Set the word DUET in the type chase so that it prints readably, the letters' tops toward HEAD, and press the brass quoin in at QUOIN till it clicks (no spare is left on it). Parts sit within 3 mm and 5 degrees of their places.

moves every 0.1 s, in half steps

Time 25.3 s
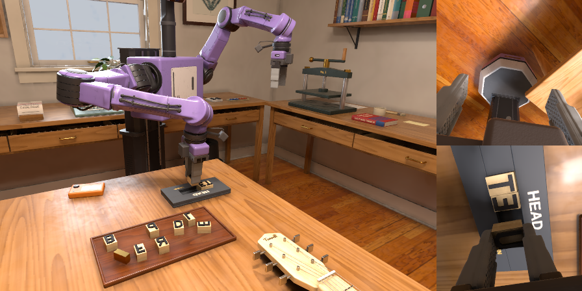C518 R485599459493599511551513415033e406529451 L562536542500600500456500410094e514469610

R504512507
hold
hold
hold
R500508500
R501516501
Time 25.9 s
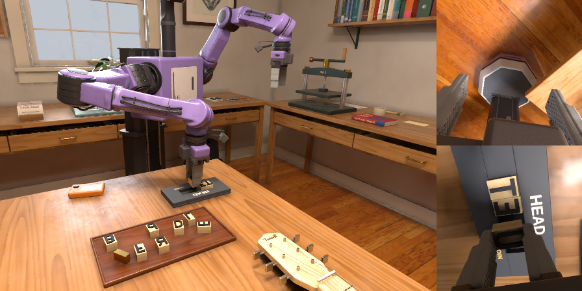C518 R485601459493599512551514415033e407529451 L562536542500600500456500410094e514469610

R501522501
R501522499
R502518496
R504512493
R503508494496498498500
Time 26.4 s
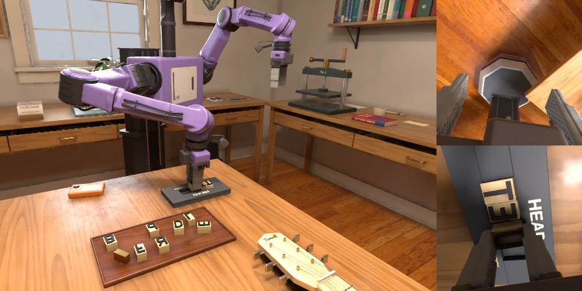C518 R486604459493599512551514415033e408528450 L562536542500600500456500410094e514469610

R503506497490498495500
R503508497483500491500
R504510499481500488500
R504512502483500488500
R506512503486500491500
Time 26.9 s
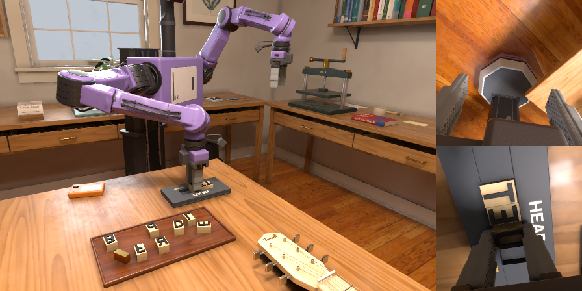C518 R486606459498600502552503414033e406530451 L562536542500600500456500410094e514469610

R507510504
R508506503
hold
hold
R503500500
hold
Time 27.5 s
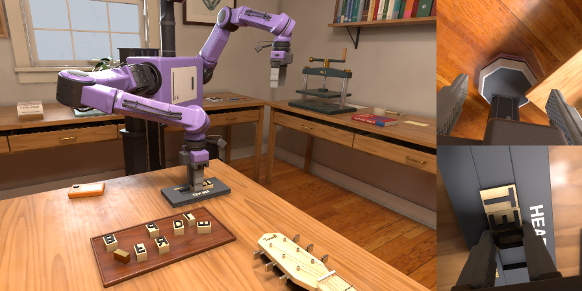C518 R487607460500600500552500414033e407530451 L562536542500600500456500410094e514469610

hold
R500500500500500500500
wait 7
R500500500500500500510
R500500500500500500507
hold
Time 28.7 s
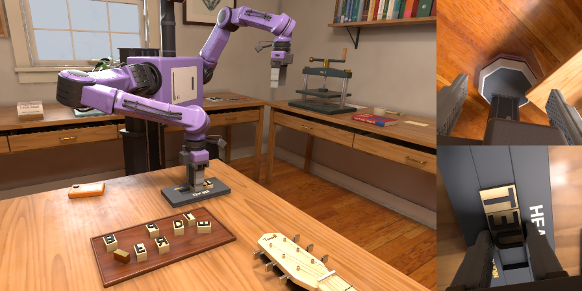C518 R487607460499600500552500414040e406530451 L562536542500600500456500410094e514469610

hold
R500496500
R501486501
R502470496
R499450473500502500500
R493438443500508500500
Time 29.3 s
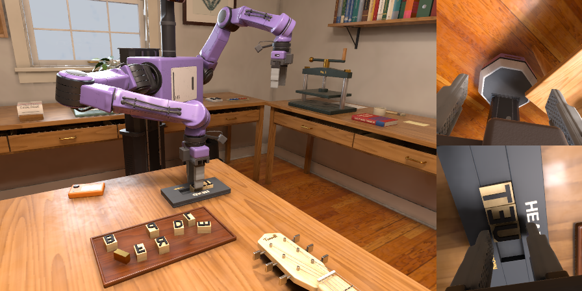C518 R487602458500600500551500414040e405530451 L562536542500600500456500410094e514469610

R486444401500516500500
R480460365500522500500
R476480344500528500500
R475492334500532500500
R475500339500530500500
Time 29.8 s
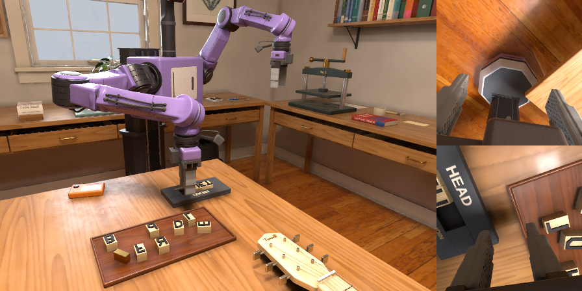C518 R483596431500600501536501407040e402530452 L562536542500600500456500410094e514469610

R476506349497528500500
R481514372497520500500
R483520398497516500500
R489524430
R494524459
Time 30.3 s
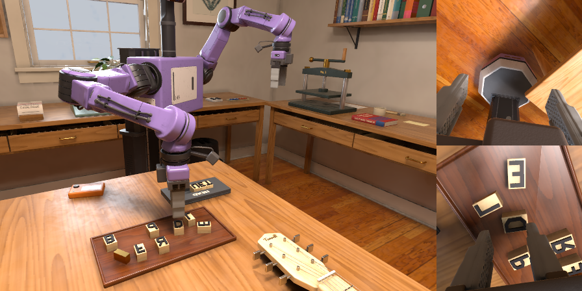C518 R480599409500600501524501403040e408528450 L562536542500600500456500410094e514469610

R498516480
hold
hold
hold
R500510500
R501518501
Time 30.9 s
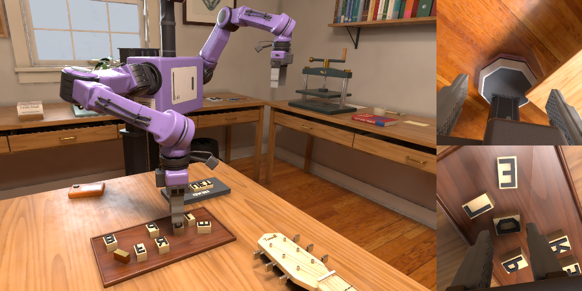C518 R480600407500600500524500403040e409527450 L562536542500600500456500410094e514469610

R501532501500502500500
R501538501
R500536500
R500528500
R500516500
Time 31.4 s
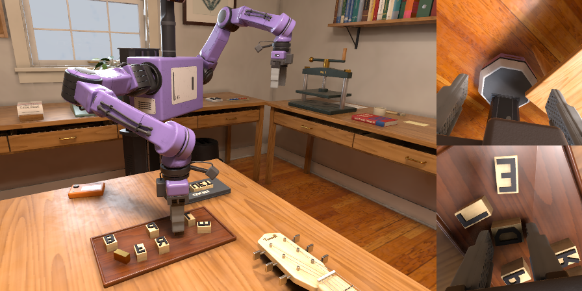C518 R480606407500600500523500403040e411528450 L562536542500600500456500410094e514469610

hold
hold
R500500500500500500460
hold
hold
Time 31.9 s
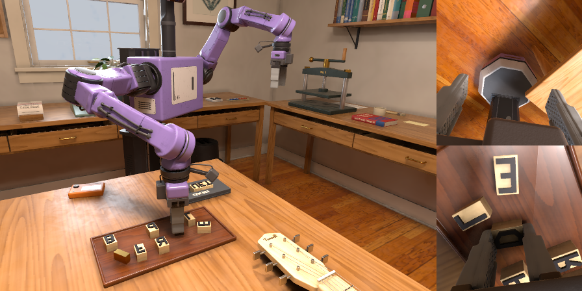C518 R480608407500600500523500403033e412528450 L562536542500600500456500410094e514469610

hold
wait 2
R500486500
R500470503
R501444516500498500500
R502424537501494501500
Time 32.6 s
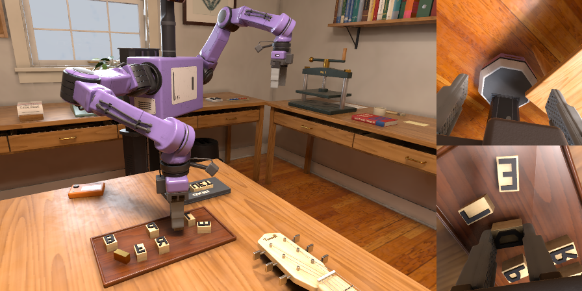C518 R480603408500600500524500403033e410528450 L562536542500600500456500410094e514469610

R503424579506488503500
R502438619508480506500
R501464653513472507500
R501482667515466508500
R501500664515466508500
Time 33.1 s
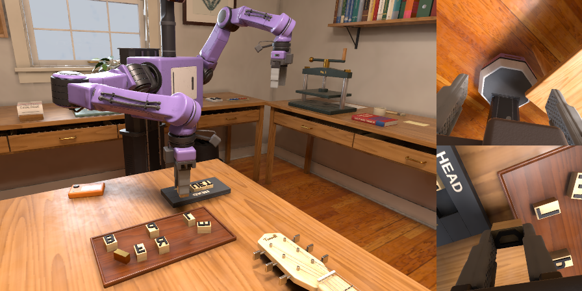C518 R480593433497600505539506408033e402530452 L562536542500600500456500410094e515469610

R500512654515470508500
R499524630513476505500
R500534602511484503500
R499536566507490502500
R500532538
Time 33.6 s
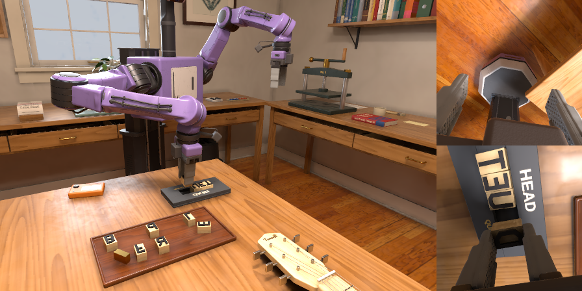C518 R480598454493599511551513415033e401531453 L562536542500600500456500410094e514469610

R501522518
hold
hold
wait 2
R499508501
R499516501
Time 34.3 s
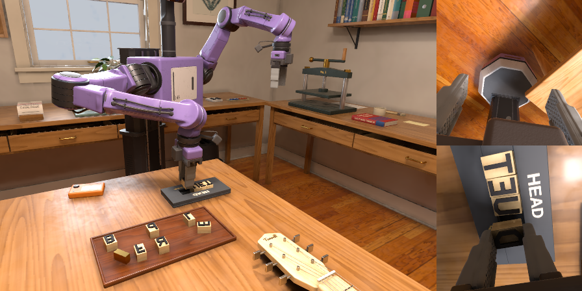C518 R480600456492599512551514415033e402531452 L562536542500600500456500410094e514469610

R499522501
R500522500
R502518496
R504512493499500499500
R504508493496500496500
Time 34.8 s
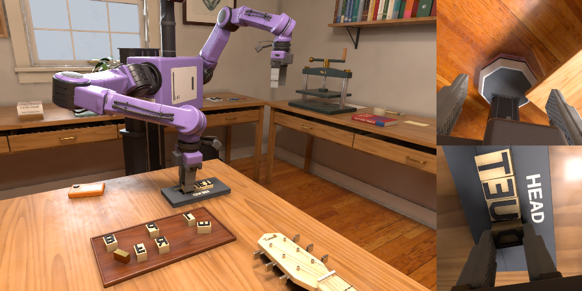C518 R480605456492599512551514415033e403531452 L562536542500600500456500410094e514469610

R503506497490500493500
R501508499483500491500
R503510500481500488500
R504510502482500490500
R507510504
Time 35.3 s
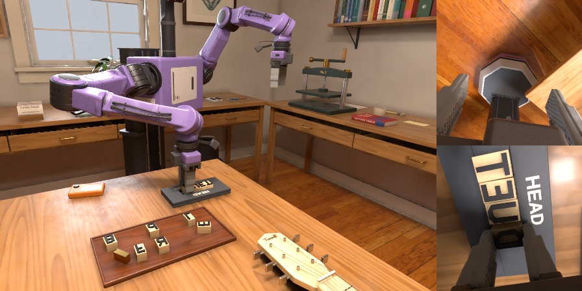C518 R480606456498600503552503414033e400533453 L562536542500600500456500410094e514469610

R508508506493500496500
R508506506
hold
hold
hold
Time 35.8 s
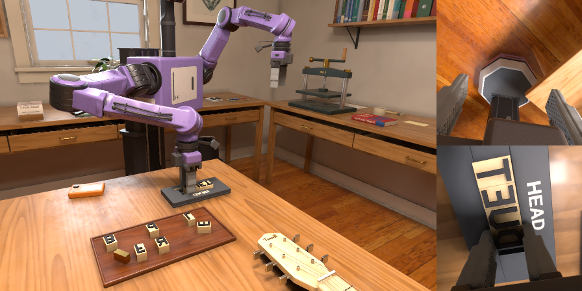C518 R481607457500600500552500414033e400533453 L562536542500600500456500410094e515469610

hold
R501500501
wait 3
R501500501500500500510
R501500501500500500507
R500498500
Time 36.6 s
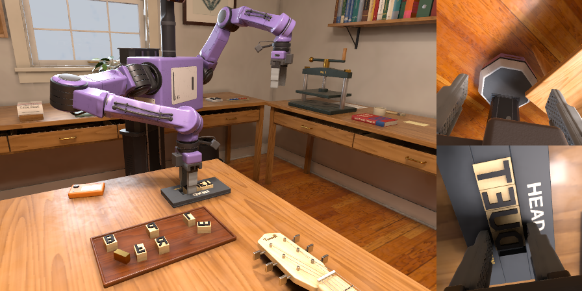C518 R482607457500600500552500414040e400533453 L562536542500600500456500410094e514469610

R500490500
R499476499
R494456479500496500500
R483440450500492500500
R467442410500484500500
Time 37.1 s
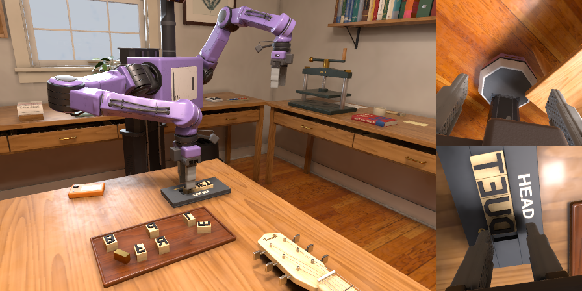C518 R480600453500600500554500416040e398534454 L562536542500600500456500410094e514469610

R454456376500476500500
R445472351500468500500
R441484338501462501500
R439492335500458500500
R437498334499456501500
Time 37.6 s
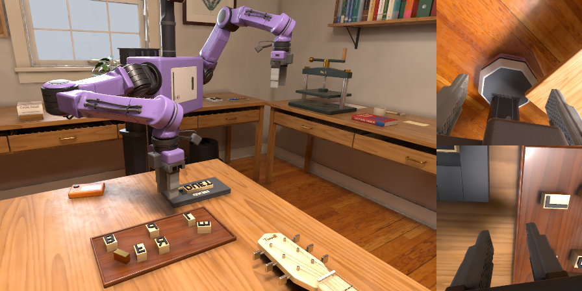C518 R470595423501600501572500430040e393537457 L562536542500600500456500410094e514469610

R437500334499456501500
R439502333499456501500
R441504338499460501500
R442508345499464501500
R450512365496472501500
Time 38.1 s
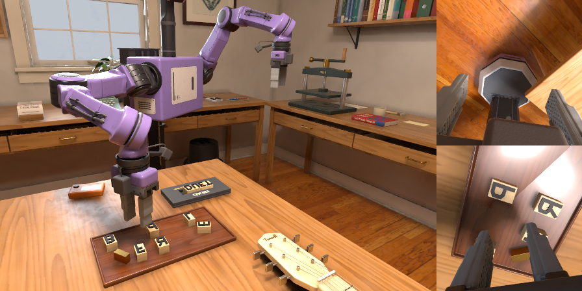C518 R458596392500600502588501452040e401531453 L562536542500600500456500410094e514469610

R458516386496480501500
R471518420496488501500
R483520447
R491516473497496500500
R496510487
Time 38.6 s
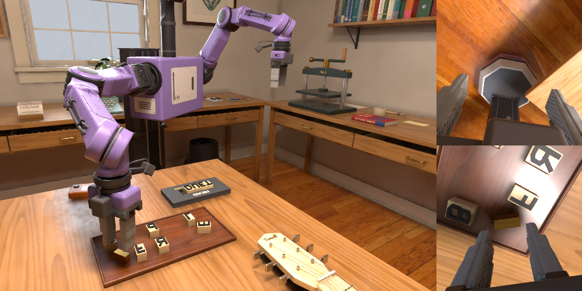C518 R454600378500600500591500459040e413527449 L562536542500600500456500410094e514469610

hold
hold
hold
R499508501500504500500
R499516501500506500500
R497528503500508500500
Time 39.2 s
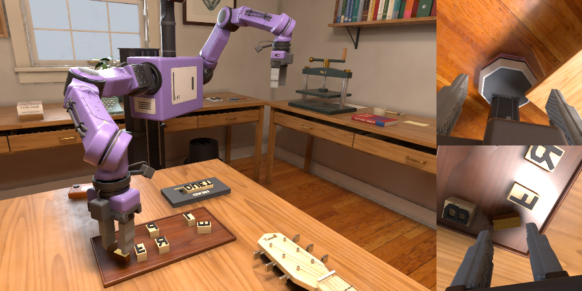C518 R453602378500600500591500458040e413528449 L562536542500600500456500410094e514469610

R499536501500508500500
R499534501
R500528500
hold
hold
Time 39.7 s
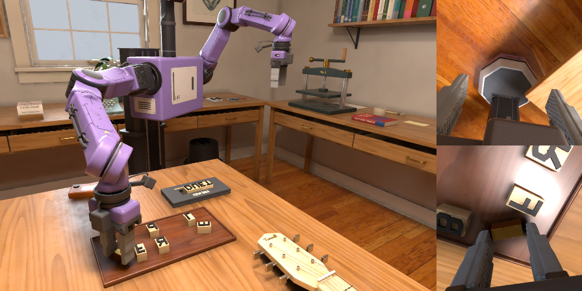C518 R453607378500600500589500455040e415529449 L562536542500600500456500410094e514469610

hold
R500500500500500500460
hold
hold
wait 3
R500488500
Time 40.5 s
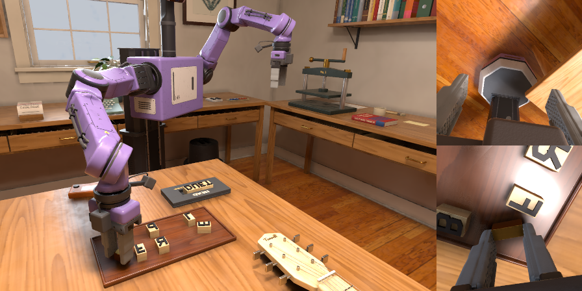C518 R453607378500600500589500455033e415529449 L562536542500600500456500410094e514469610

R501472504
R505444520500504500500
R513426543500506500500
R524426584500514500500
R537440621500522500500
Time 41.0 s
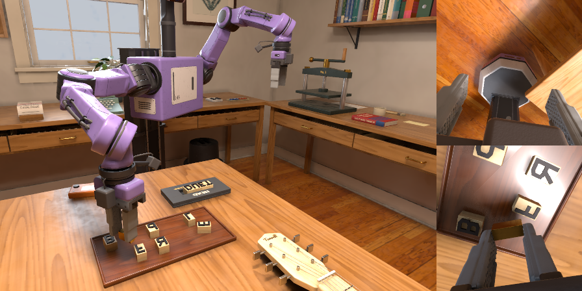C518 R455597385500600500587500451033e407528451 L562536542500600500456500410094e515469610

R546460649500530500500
R550476661500536500500
R552488666501540499500
R551494669501542499500e460530524
R550500670503542500500
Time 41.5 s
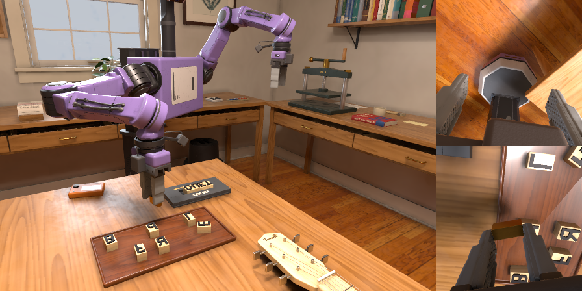C518 R465592417500600499572499431033e392538457 L562536542500600500456500410094e515469610

R549504668503542500500
R547510661503538500500
R545516650503532500500
R537526627501524499500
R529532601501518499500
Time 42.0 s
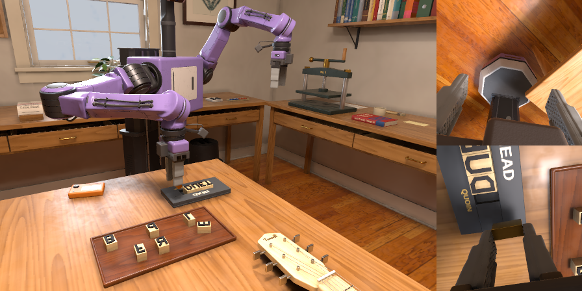C518 R474595446500600499555499416033e390539458 L562536542500600500456500410094e514469610

R518534568
R511530541
R505520520
hold
hold
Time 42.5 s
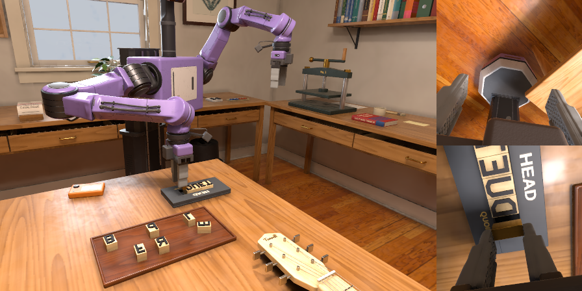C518 R475600453500600500552500415033e392539458 L562536542500600500456500410094e514469610

hold
R499510501
R500518500
R501520501
R504518502
R503514503
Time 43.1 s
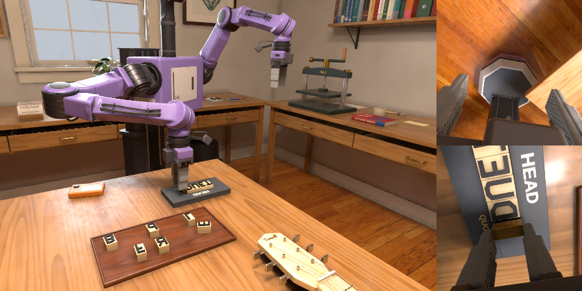C518 R476603453500600500552500415033e392539457 L562536542500600500456500410094e514469610

R503514503
R501514501
R500516500
R500516500
R500518500
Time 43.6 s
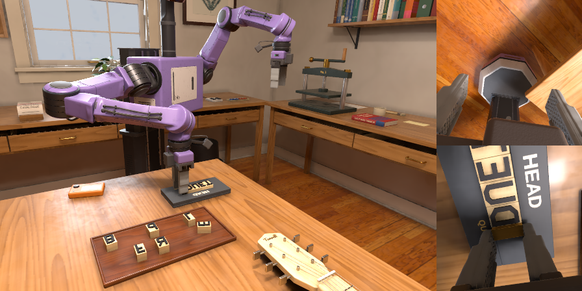C518 R476606453500600500552500414033e393538457 L562536542500600500456500410094e514469610

R503516500
R503518500
R500520500
R500520500
hold
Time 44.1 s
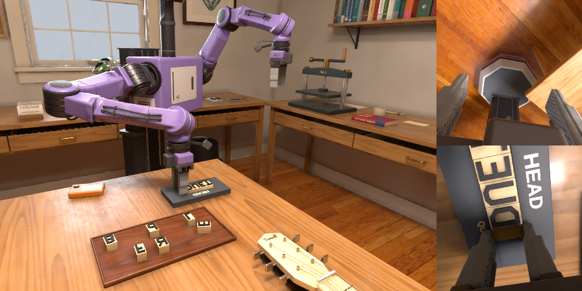C518 R476607453501600499552499415034e393538457 L562535542500600500455500410094e514469610

R501518499501502501500
hold
hold
hold
R501506499
R501498499
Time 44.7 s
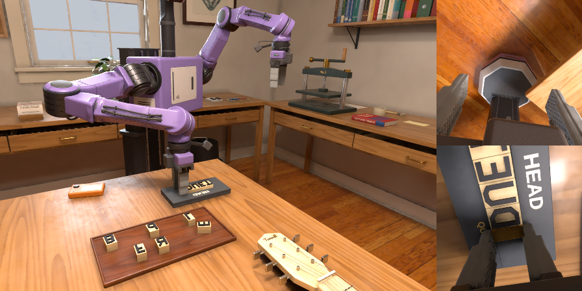C518 R476607453500600500552500415033e393538456 L562536542500600500456500410094e515469610

R501496499
hold
hold
hold
hold
R500500500500500500500
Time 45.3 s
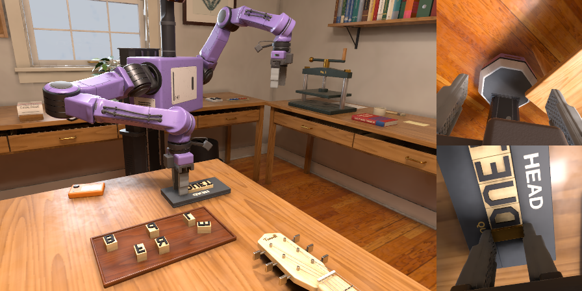C518 R476607453500600500552500414033e393538457 L562536542500600500456500410094e514469610

hold
hold
hold
R500500500500500500512
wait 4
R500488500
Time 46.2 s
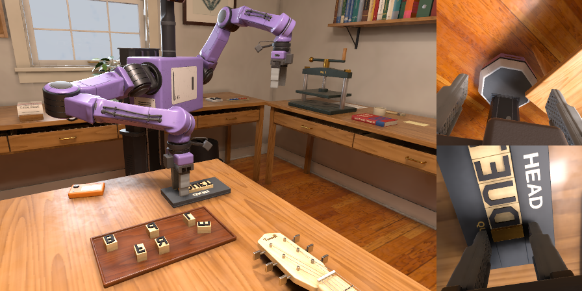C518 R476607453500600500552500414045e393538457 L562536542500600500456500410094e514469610

R503474500499500501508
R504444502
R508416503500500500519
R527390511
R550376519500500500515
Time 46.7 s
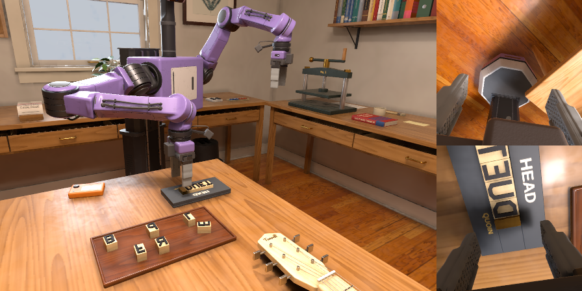C518 R477596454500600500552500414071e393538457 L562536542500600500456500410094e514469610

R575384531
R594400538499500501507
R594424538
R584444537
R564462527
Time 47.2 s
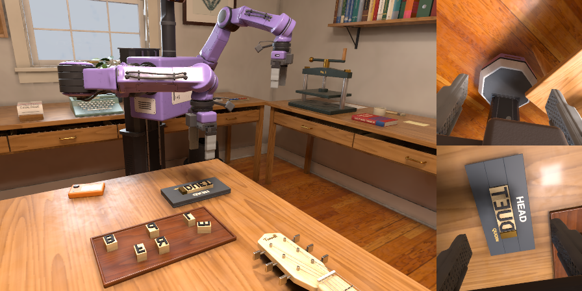C518 R493577460499600499552500414093e410521451 L562536542500600500456500410094e514469610

R543474520
R527486511
R513494505501500499500
hold
hold
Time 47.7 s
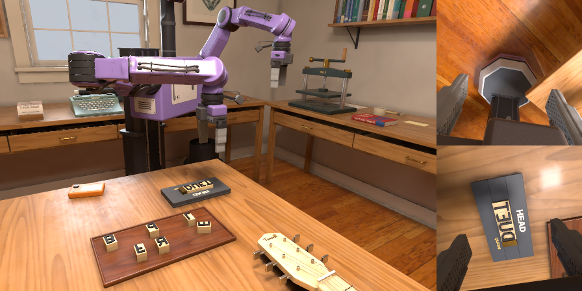C518 R499573463500600500552500414093e416517450 L562536542500600500456500410094e514469610

hold
hold
hold
hold
hold
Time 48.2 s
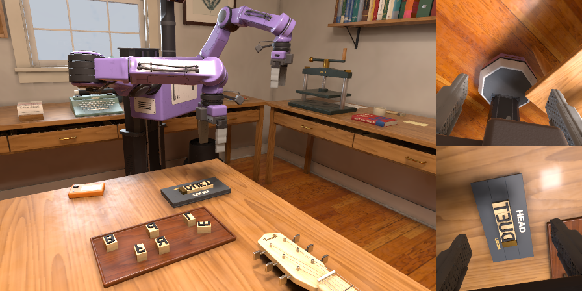C518 R499573463500600500552500414093e416517450 L562536542500600500456500410094e514469610

hold
hold
hold
hold
hold
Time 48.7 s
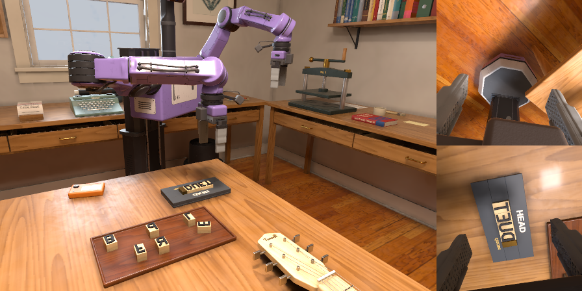C518 R499573463500600500552500414093e416517450 L562536542500600500456500410094e514469610

done
